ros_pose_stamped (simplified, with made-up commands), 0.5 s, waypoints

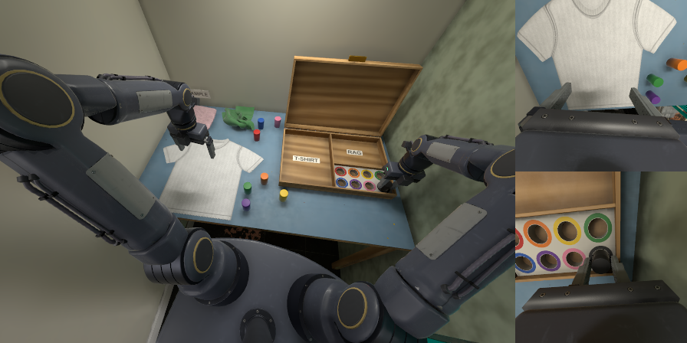R 531 -352 49, 0 0 -100, 16 -99 0, 37. L 389 352 174, 0 0 -100, 0 -100 0, 110. Base. Head 17 57. Camera 40 21 706, 52 16 -84, 29 -96 0
right_pose: {position: {x: 0.5306, y: -0.3525, z: 0.0490}, orientation: {x: -0.997, y: -0.078, z: 0.000, w: 0.002}}
right_gripper: {position: 0.0367}
left_pose: {position: {x: 0.3888, y: 0.3524, z: 0.1740}, orientation: {x: 1.000, y: 0.000, z: -0.001, w: 0.000}}
left_gripper: {position: 0.1100}
base: {forward: 0.0000, left: 0.0000, turn_left: 0.000}
head: {pan: 0.298, tilt: 0.995}

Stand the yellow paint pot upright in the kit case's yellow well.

right_pose: {position: {x: 0.5291, y: -0.3496, z: 0.0865}, orientation: {x: -0.997, y: -0.078, z: 0.000, w: 0.002}}
left_pose: {position: {x: 0.3890, y: 0.3525, z: 0.1739}, orientation: {x: 1.000, y: 0.000, z: -0.001, w: 0.000}}
